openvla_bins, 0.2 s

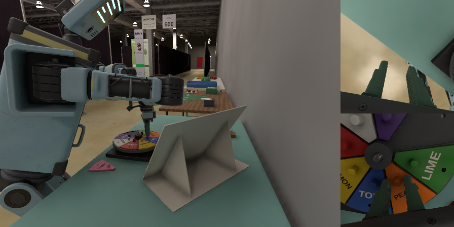R -121 98 962, 0 96 27, -26 -26 93, 22. L -252 -44 1173, 0 97 26, 22 25 -94, 32. Base. Camera 433, 0 -96 -27

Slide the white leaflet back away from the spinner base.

129 98 119 132 147 134 97 128 128 128 128 128 128 73 128 128 128
